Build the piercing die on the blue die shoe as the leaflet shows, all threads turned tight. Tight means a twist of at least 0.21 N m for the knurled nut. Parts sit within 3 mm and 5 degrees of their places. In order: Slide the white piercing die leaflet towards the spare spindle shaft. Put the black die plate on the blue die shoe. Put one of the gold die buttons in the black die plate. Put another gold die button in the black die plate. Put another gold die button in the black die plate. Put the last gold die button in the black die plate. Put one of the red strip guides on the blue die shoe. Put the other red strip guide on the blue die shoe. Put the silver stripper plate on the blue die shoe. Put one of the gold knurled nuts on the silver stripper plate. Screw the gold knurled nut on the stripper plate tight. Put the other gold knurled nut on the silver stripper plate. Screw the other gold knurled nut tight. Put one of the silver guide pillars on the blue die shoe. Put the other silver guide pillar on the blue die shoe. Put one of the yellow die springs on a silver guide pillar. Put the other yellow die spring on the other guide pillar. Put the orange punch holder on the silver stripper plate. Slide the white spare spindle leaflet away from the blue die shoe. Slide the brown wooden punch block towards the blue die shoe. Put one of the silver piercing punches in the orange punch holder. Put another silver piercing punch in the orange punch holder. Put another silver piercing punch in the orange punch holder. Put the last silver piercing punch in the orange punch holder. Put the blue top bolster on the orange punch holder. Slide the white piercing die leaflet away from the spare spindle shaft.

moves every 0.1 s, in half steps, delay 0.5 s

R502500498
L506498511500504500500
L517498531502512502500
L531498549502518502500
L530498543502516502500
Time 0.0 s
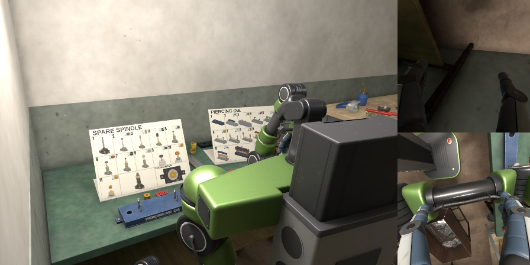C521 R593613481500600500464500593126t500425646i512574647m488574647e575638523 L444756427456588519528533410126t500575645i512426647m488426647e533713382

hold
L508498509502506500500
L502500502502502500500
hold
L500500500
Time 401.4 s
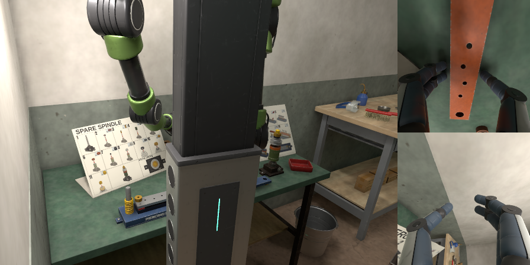C521 R538572611492496600501400496040t500471645i512528646m488528646e549589474 L488673578500600500600500500060t500539645i512461647m488462647e454580502

Lt500501500i500505500m500505500
Lt500501500i500505500m500501500
Lt500499500i500501500
Lt500487497i500508498m500509498
Lt500475492i500517495m500518495
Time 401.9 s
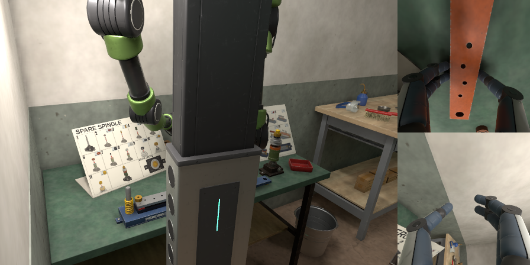C521 R538572611492496600501400496040t500471645i512528646m488528646e549589474 L488673578500600500600500500049t500533646i512467647m488467647e454580502

L500500498t500468488i500524493m500525493
Lm500524493
Li500524493m500525493
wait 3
L500494498
L500490498
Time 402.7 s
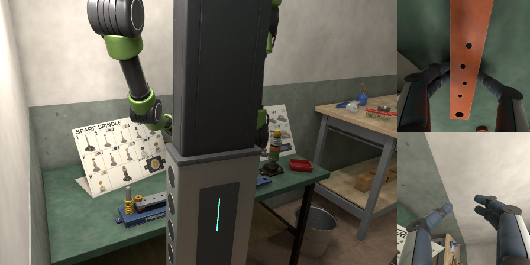C521 R538572611492496600501400496040t500471645i512528646m488528646e549589474 L488674578500600500600500500043t500531645i512470646m488470646e454580502

L500486498
L500482498
L500476498
L500472500
L500470502
L500472502
L500460500
L500458500
L500464498
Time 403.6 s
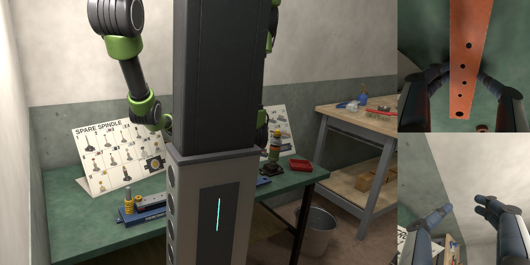C521 R538573611492496600501400496040t500471645i512528646m488528646e549589474 L488673578500600499600500500043t500531645i512470646m488470647e454581501

hold
hold
hold
hold
R499494496 L500484498
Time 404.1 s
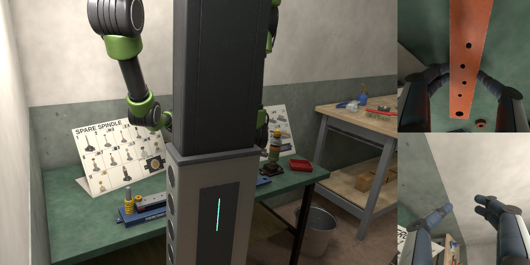C521 R538573611492496600501400496040t500471645i512528646m488528646e549589474 L488668579500600500600500500043t500531645i512470646m488470647e453582499

R499482496e500484502 L500472498e500484500
R499462496e500466502 L500454498e500466500
R499444494e501452504 L500436498e500450500
R499432494e500448508 L500424498e499448496
R499436494e499448506 L499428496e500448498
R499438496e499448506 L499430496e500448498
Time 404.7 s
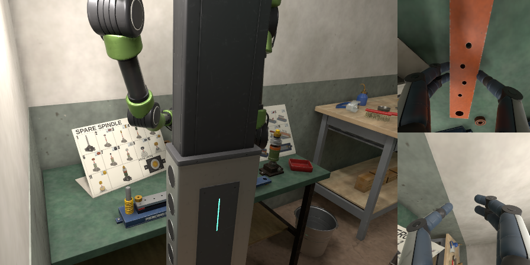C521 R538572611492496600501400496040t500471645i512528646m488528646e549589474 L488666578500600500600500500043t500531645i512470646m488470647e453582498

R499444496e501446504 L500436498e500446500
R499448496e500446502 L500438498e500446502
R499458496e501446496 L500448498e501444506
Re501460496 Le502458508
hold
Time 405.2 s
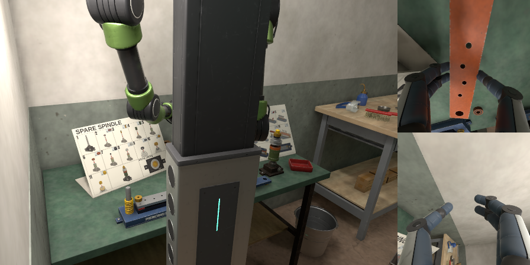C521 R538562611492496600501400496040t500471645i512528646m488528646e549581475 L488656578500600500600500500043t500531645i512470646m488470647e453574498

hold
hold
hold
L498478488
L497468476500502500500
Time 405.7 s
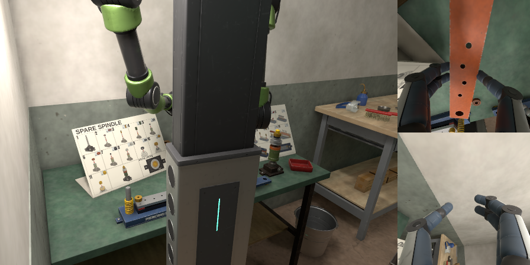C521 R538553611492496600501400496040t500471645i512528646m488528646e549570474 L488647579500600500600500500043t500531645i512470646m488470647e453563498

L495458458500508502500
L495454446500514502500
L495456436500518500500
R499496494 L494456432500522500500
L493460430500524500500
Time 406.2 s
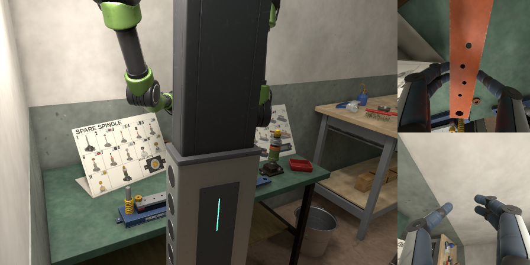C521 R538553611492496600501400496040t500471645i512528646m488528646e549569474 L488646578500600500600500500043t500531645i512470646m488470647e453562498

L493462430500526500500
L494468432500526500500
L494472432500526500500i500525492m500526491
L494476434500526500500
L494480432498526500500
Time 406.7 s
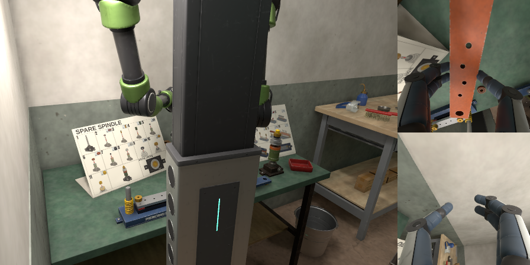C521 R538552611492496600501400496040t500471645i512528646m488528646e549569474 L487639567500600500599500489043t500531645i512470646m488470647e451567487

L494482434498526500500
L494484434498526500500
L494486432500526500500
L494486432500526502500
L493488430500526502500
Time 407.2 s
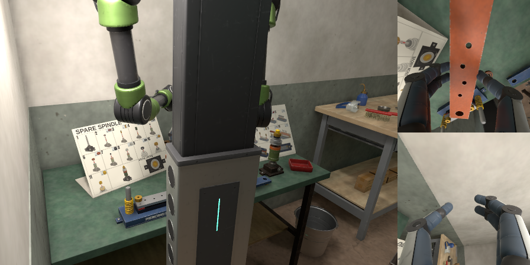C521 R538552611492496600501400496040t500471645i512528646m488528646e549569474 L485635553500600500596500471043t500531645i512470646m488470647e449570475

L493488430500526500500
L493490428498526500500
L495490427498526500500
L494490426498526500500
L494490424500526500500
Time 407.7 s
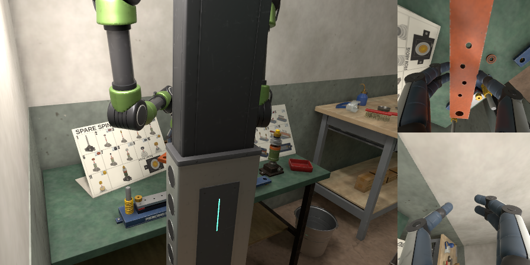C521 R538552611492496600501400496040t500471645i512528646m488528646e549569474 L484634539499600500588501453043t500531645i512470646m488470647e446572465

L494490424500526500500
L494490422500524500500
L492490422500522500500
L492490422500522500500
L494492424500520500500
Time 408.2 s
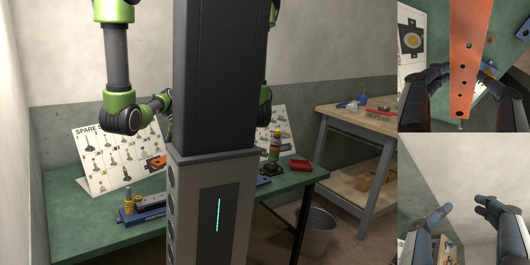C521 R538552611492496600501400496040t500471645i512528646m488528646e549569474 L482634525499600500578501437043t500531645i512470646m488470647e444572455

L494492424498520502500
L494492422498518502500
L494490422498516500500
L494490422500514500500t500471490
L494490422500514500500
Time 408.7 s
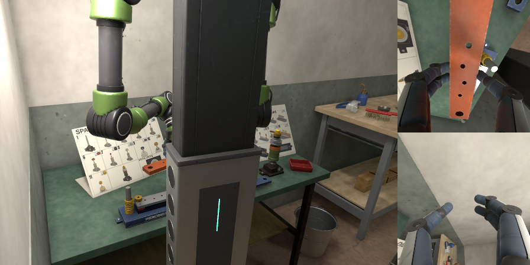C521 R538552611492496600501400496040t500471645i512528646m488528646e549569474 L480634509499600501566501425043t500531645i512470646m488470647e439571443

L494490424500512500500
L494490424500512500500
L494490424
L494490424500508500500
L492490426
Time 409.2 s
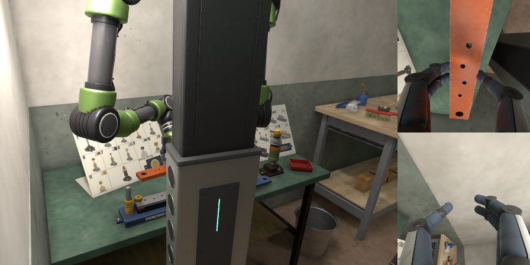C521 R538552611492496600501400496040t500471645i512528646m488528646e549569474 L479634493498600501557501418043t500531645i512470646m488470647e432568432

L493490430
L494494444
L498496460
L499496478
hold
